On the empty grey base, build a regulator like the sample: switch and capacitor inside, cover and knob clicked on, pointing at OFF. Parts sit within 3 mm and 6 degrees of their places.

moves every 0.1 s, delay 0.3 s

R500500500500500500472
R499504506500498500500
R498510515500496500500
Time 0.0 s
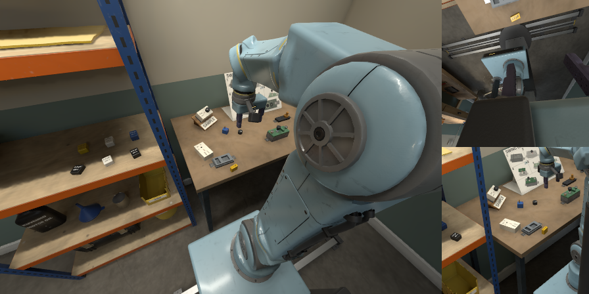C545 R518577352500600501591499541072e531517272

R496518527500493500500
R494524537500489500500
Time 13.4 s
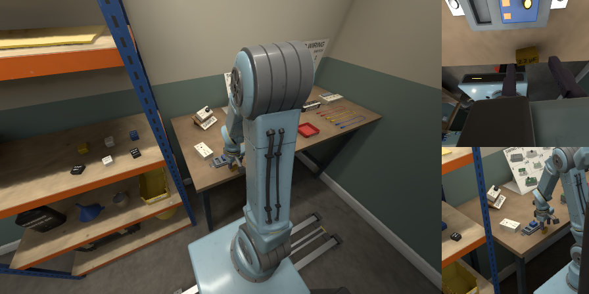C545 R513640354500600500583500556050e519523307

R501500500
hold
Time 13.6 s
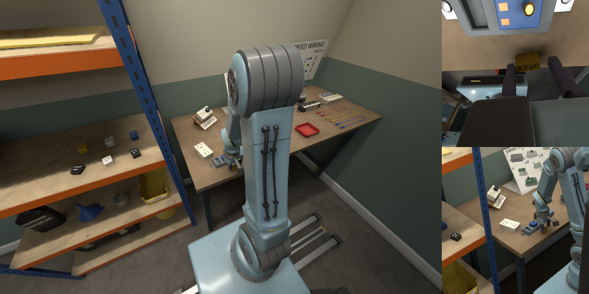C545 R513642354500600500583500556049e517524310

hold
R499487501500498500500
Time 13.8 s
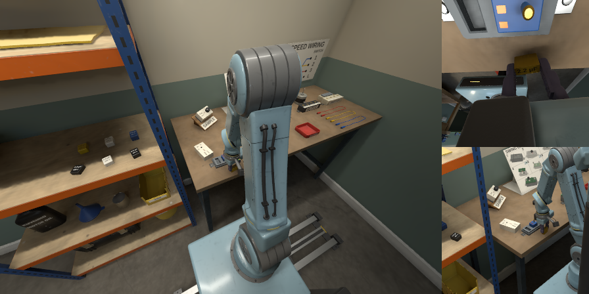C545 R513644354500600500583500556035e517524311

R498476501500496500500
R497474502500490500500
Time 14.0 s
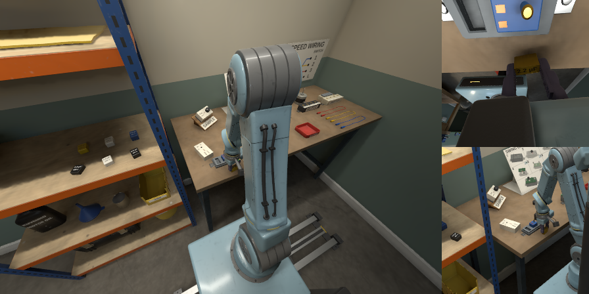C545 R513644354500600500583500556035e517524311

R494478504500484501500
R493485505500481501500
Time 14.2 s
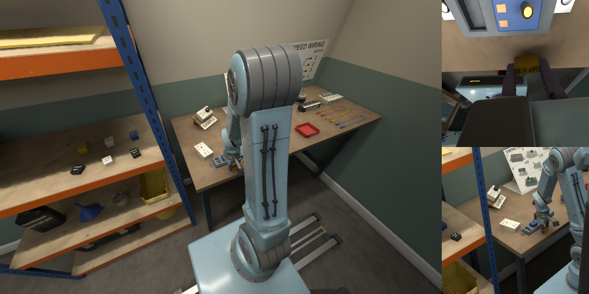C545 R513642354500600500582500557035e518524308

R493491504500481500500
R493494505500481500500
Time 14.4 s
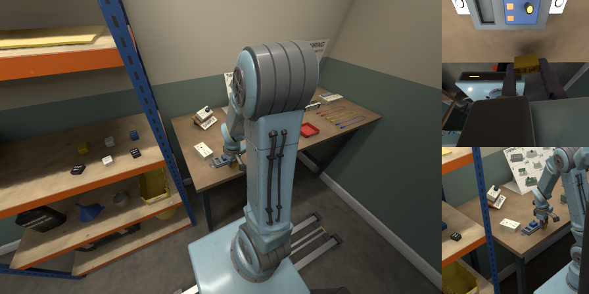C545 R512636355500600500578500563035e520522304

R494496504500481500500
R494497504500481500500
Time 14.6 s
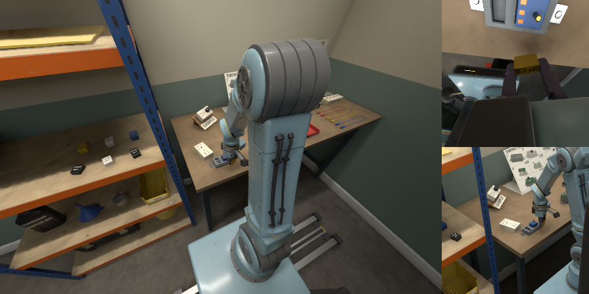C545 R511632356500600500568500573035e521521302

R493498504500481500500
R493499504500482501500
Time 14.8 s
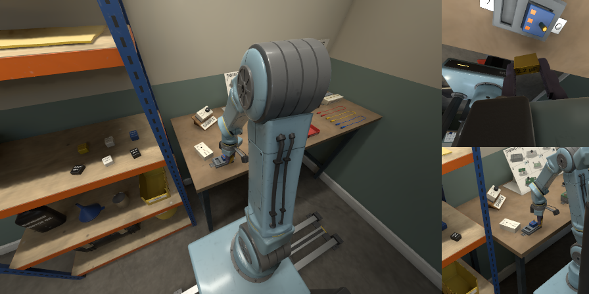C545 R509631357500600500557500582035e521521302

R493500504500481501500
R494500504500481500500
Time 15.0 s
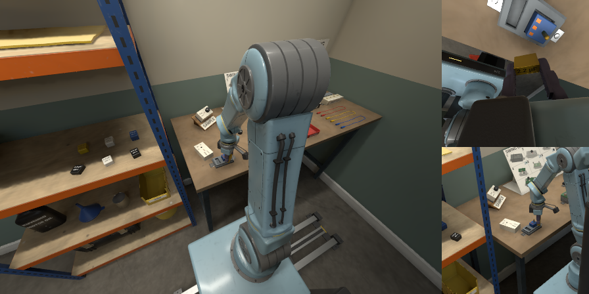C545 R508630358500600500547500588035e521521302

R494499504501482500500
R493499504501482500500
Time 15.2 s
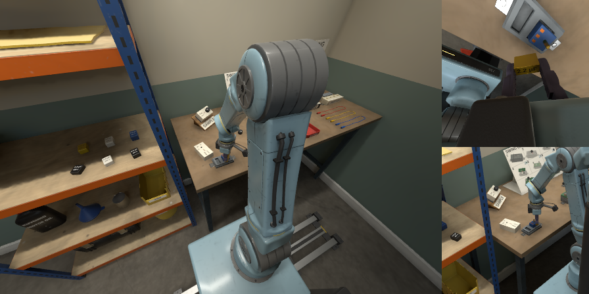C545 R506630359500600500531500595035e521521303

R493500504500481500500
R493501505500481500500
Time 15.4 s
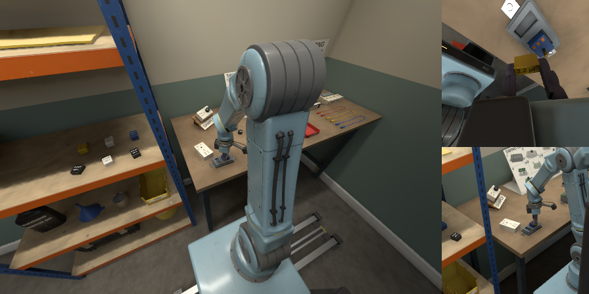C545 R505630360500600500516500599035e521522304

R494502505500481501500
R494503503500482501500
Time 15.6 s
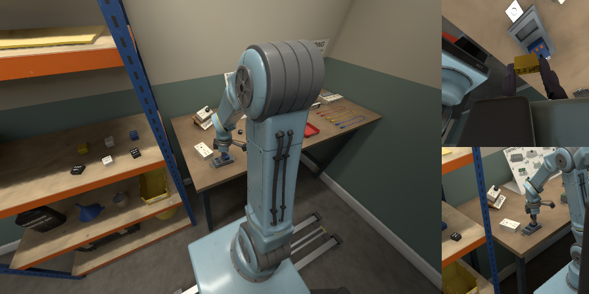C545 R504629360500600500503500600035e520522304

R494505503500483500500
R495509503500486500500e493504509
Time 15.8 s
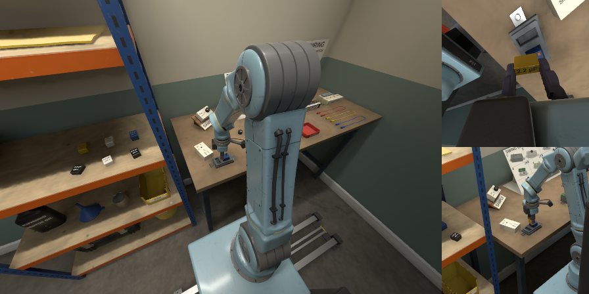C545 R502629361500600500491500600035e520522306

R497513503500490500500
R498512501500495500500
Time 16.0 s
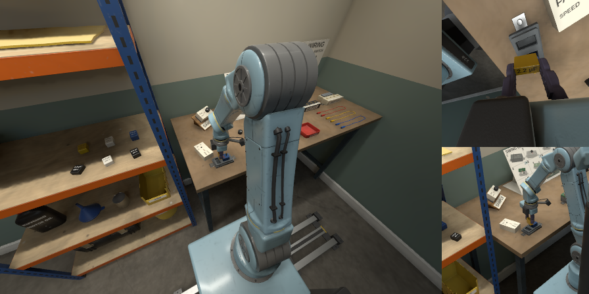C545 R501630362500600500477500597035e520523307

R500510500
hold
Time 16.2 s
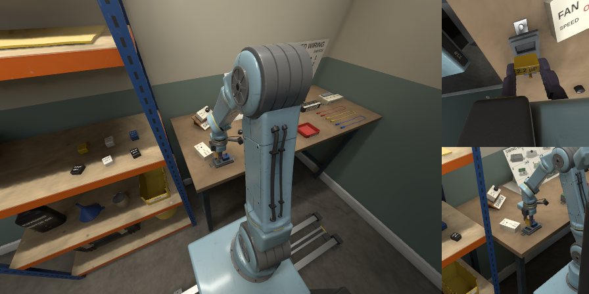C545 R500632363500600500463500593035e519524309

R500502500
hold
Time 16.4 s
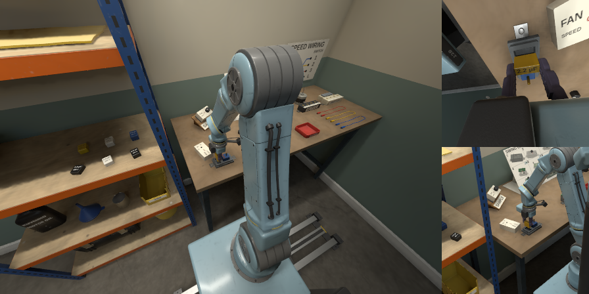C545 R499635363500600500459500591035e518525311

hold
hold
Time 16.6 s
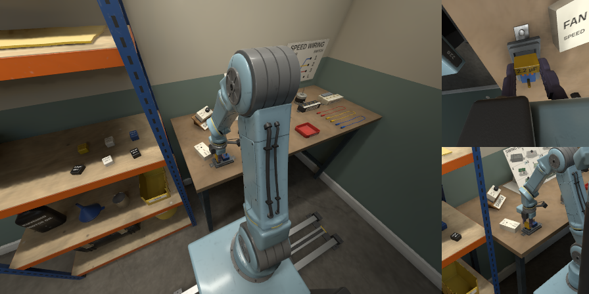C545 R499636363500600500458500591035e517525312

R500502500
R500504500
R500505500
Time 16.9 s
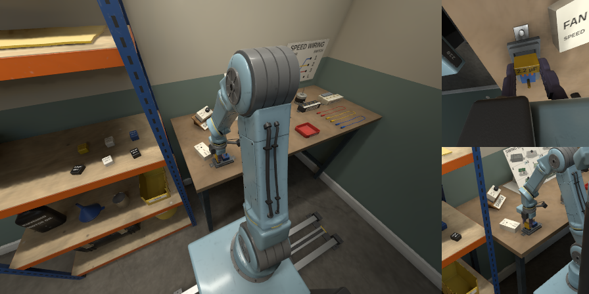C545 R499637363500600500459500591035e517525312

R500504500
R500504500
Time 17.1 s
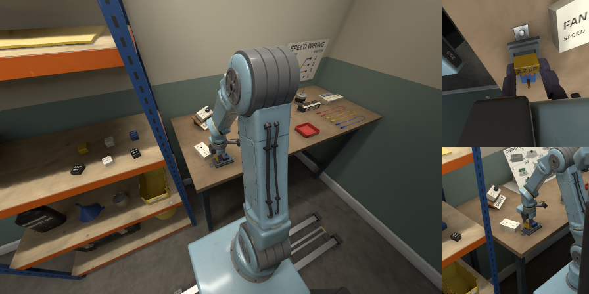C545 R499637363500600500459500591035e517525312

R500505500
R500505500
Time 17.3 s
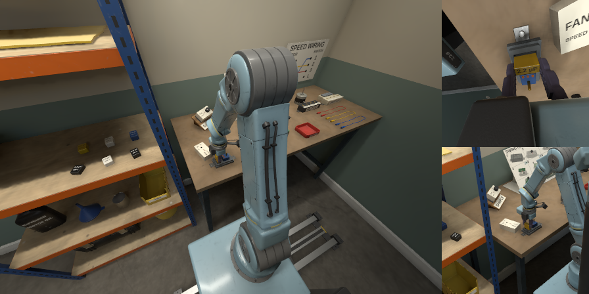C545 R499638363500600500459500591035e517526313

R500505500
R500505500
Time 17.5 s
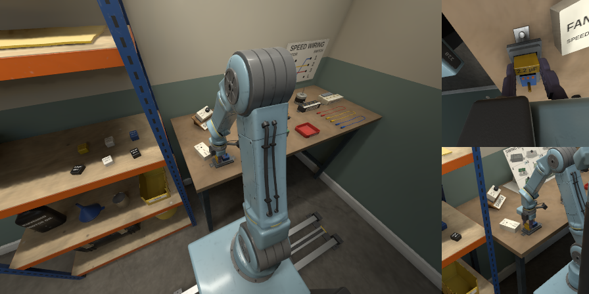C545 R499639363500600500459500591035e517526314

R500504500500500500510
R500502500
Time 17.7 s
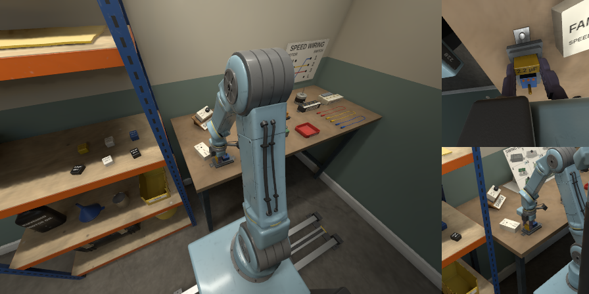C545 R499640363500600500459500591035e516526315

hold
hold
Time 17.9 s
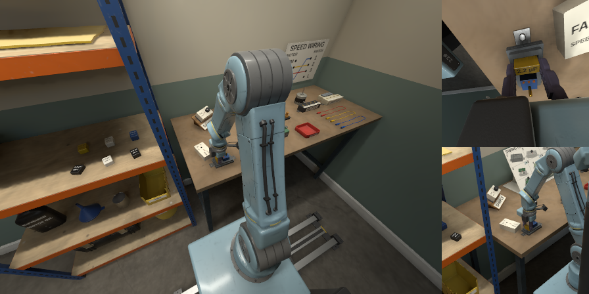C545 R499641363500600500459500591035e516527316

hold
hold
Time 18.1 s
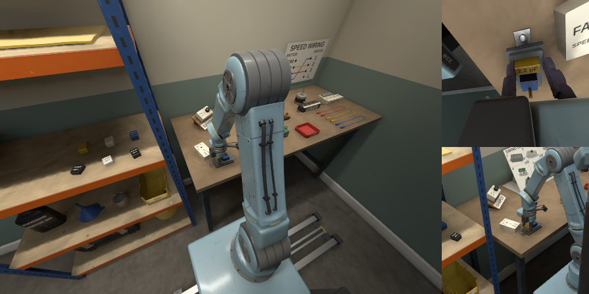C545 R499642363500600500459500591045e516527316

R500488500500501500500
R499476500500503500500
R494473502500509500500
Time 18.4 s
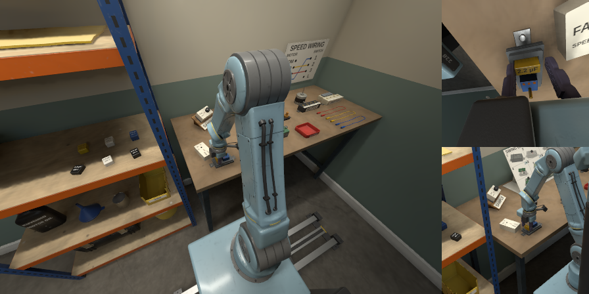C545 R499642363500600500459500591045e516527316

R489477506500515500526
R487484508500518500500
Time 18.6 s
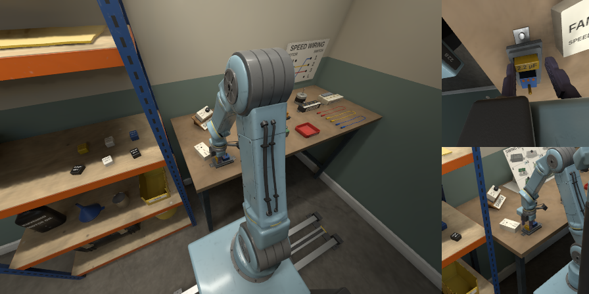C545 R499638363500600500460500592045e517526314

R487490508500518500500
R487495508499518499500
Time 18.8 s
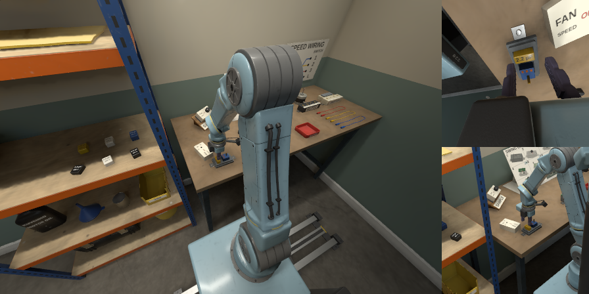C545 R498634364500600500465500594045e517524311

R487497508499519499500
R487499508500518500500
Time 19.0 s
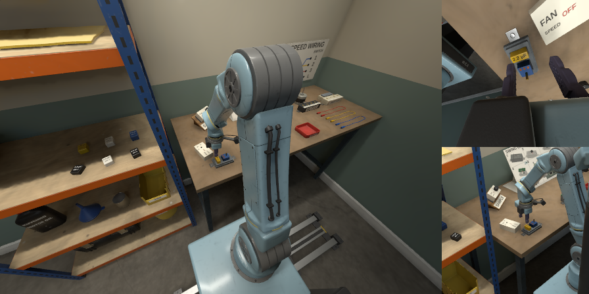C545 R494629366500600500481500598057e517524309

R487500508500518500500
R487500508500518500500
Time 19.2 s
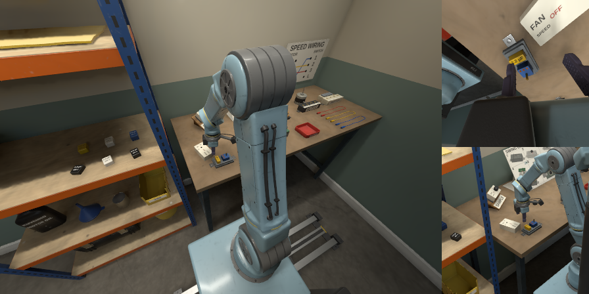C545 R492628367500600500492500600071e515524310

R486500508500518500500
R487500508500518500500
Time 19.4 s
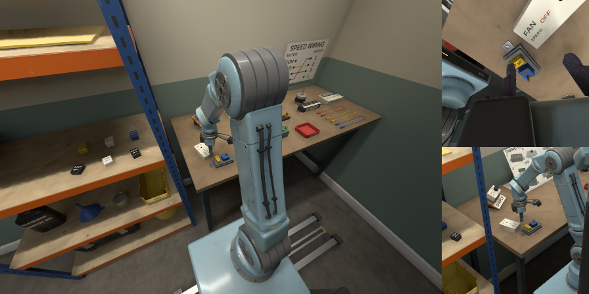C545 R489628369500600500506500600071e513525311

R487500508500518500500
R487501508500518500500
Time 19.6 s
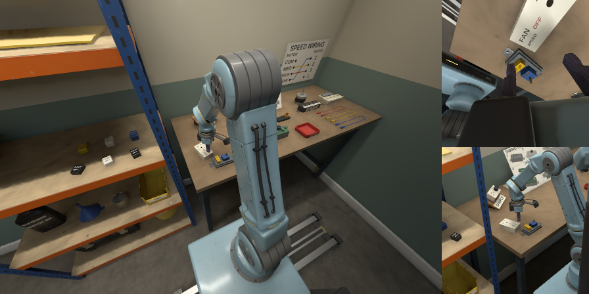C545 R487628371500600500520500598071e511526312

R487502508500518500500
R487502508500518500500
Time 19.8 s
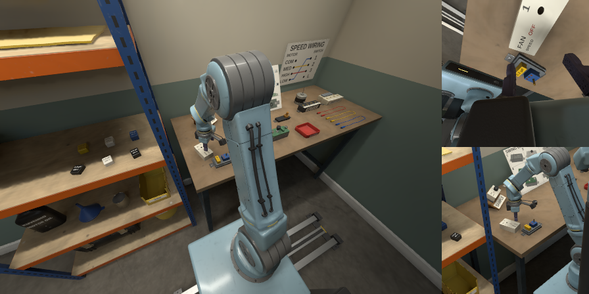C545 R483628373500600500537500593071e509527313

R487503508500518499500
R487505508500517499500
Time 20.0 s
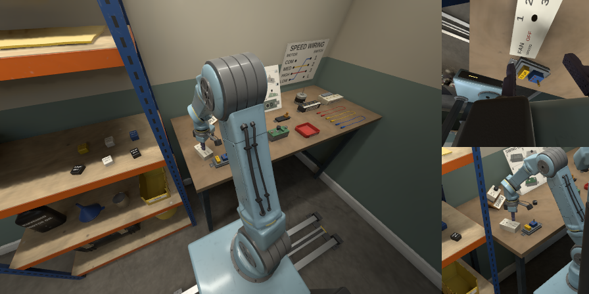C545 R481628374500600500546500589071e506528315

R489507507500516500500
R491511505500513500500
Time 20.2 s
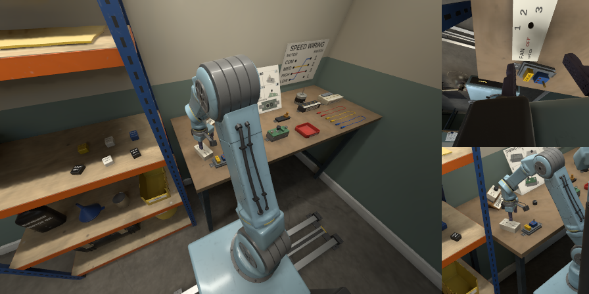C545 R477629376500600500561500579071e504529316

R494515504500508500500
R497513502501504500500
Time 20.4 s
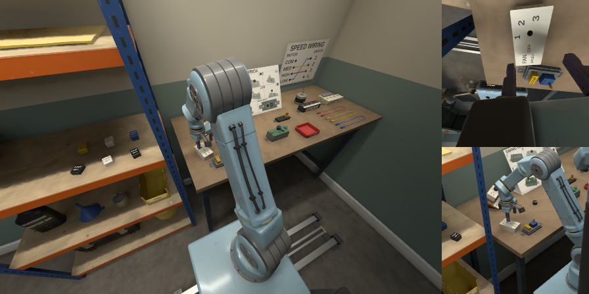C545 R474630378500600500571500571071e501531317

R500509500
R500505499
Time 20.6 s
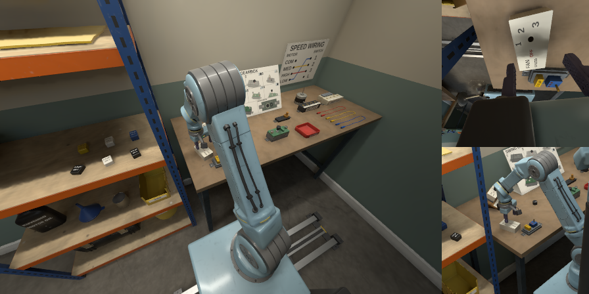C545 R473633379500600499577500564071e498533319

hold
hold
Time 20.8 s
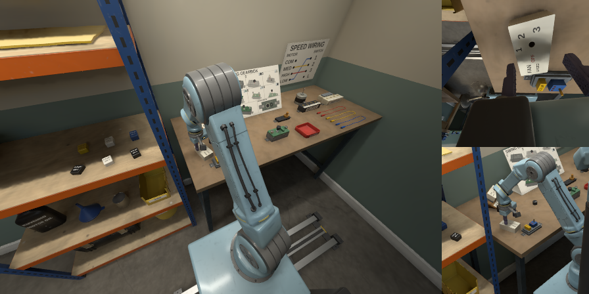C545 R472635379500600500578500562071e497534320

hold
R500507501
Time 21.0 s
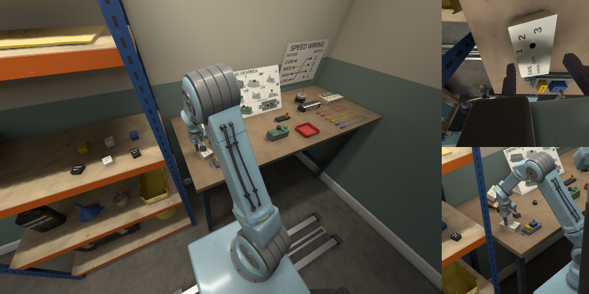C545 R472636379500600500578500562071e496534320

R499514502500499500500
R499517502
R500516500
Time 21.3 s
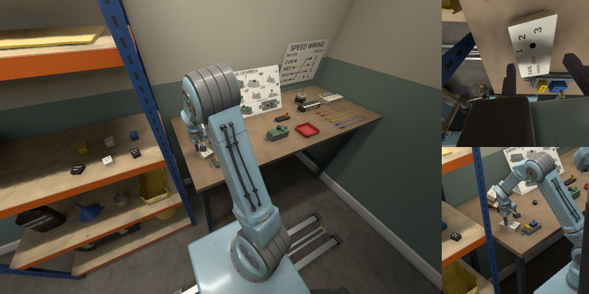C545 R472636379500600500578500562071e496534321

R500513500
R500509500500500500474
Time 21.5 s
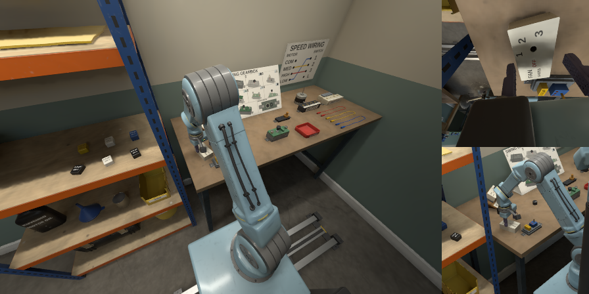C545 R472638380500600500578500563071e495536322

R501505500
R501501501
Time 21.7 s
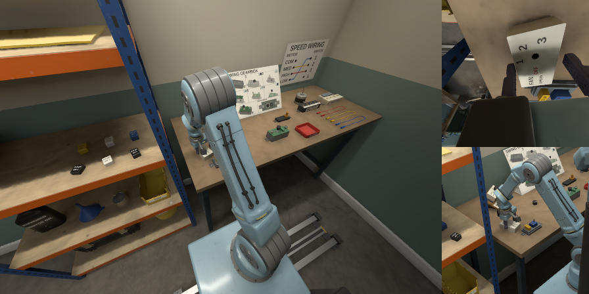C545 R472643380500600500578500563071e494537324

hold
hold
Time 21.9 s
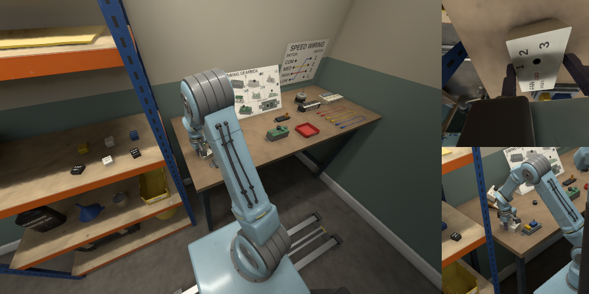C545 R472645380500600500578500563070e494538325

hold
hold
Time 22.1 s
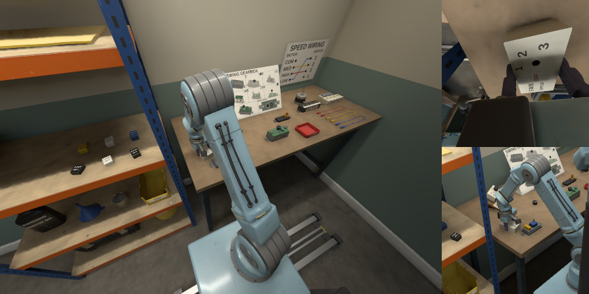C545 R472645380500600500578500563057e494538325

hold
R501488500500502500500
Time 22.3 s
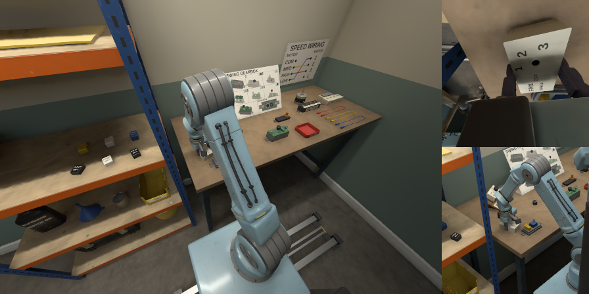C545 R472645380500600500578500563056e494538325

R502476500500504500500
R506473499500510500500
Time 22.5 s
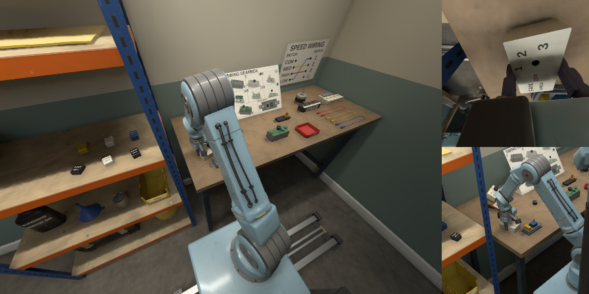C545 R472645380500600500578500563056e494538325

R509476499500516500500
R510483499500518500500
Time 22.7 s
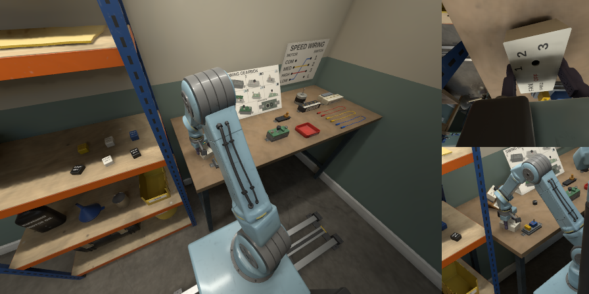C545 R473642380500600500579500561056e495537324

R510489499499519500500
R510493499499519500500
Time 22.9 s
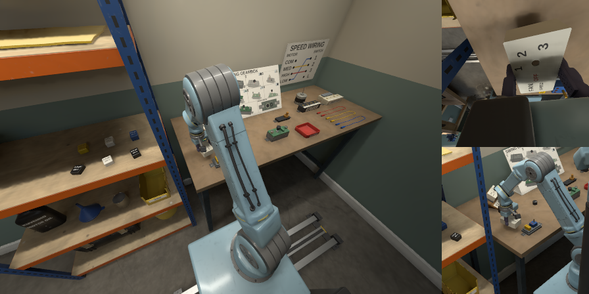C545 R474636380500600500584500554056e496535321

R510494499500519500500
R510496499500518499500
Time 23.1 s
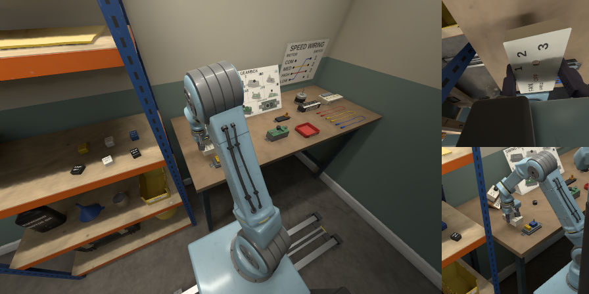C545 R476633380500600500591500541056e497533319

R510498499500518499500
R510498499500519500500
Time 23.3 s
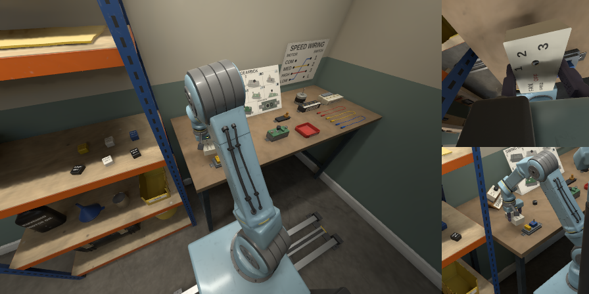C545 R478631379500600500595500531056e498532317

R511498499500519500500e498499495
R511498499500519500500e497499495
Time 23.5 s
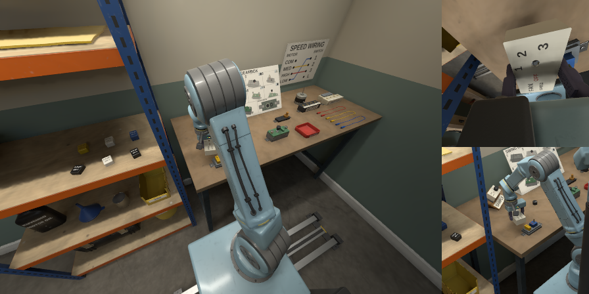C545 R481630379500600500599500514056e498532316

R509498498500518500500
R510498499500518499500
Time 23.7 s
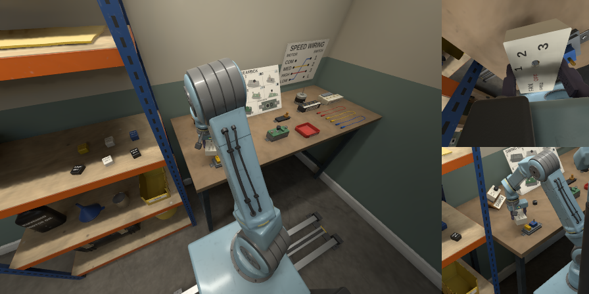C545 R483630379500600500600500498056e498531315

R510498499500519499500
R510498499500519500500
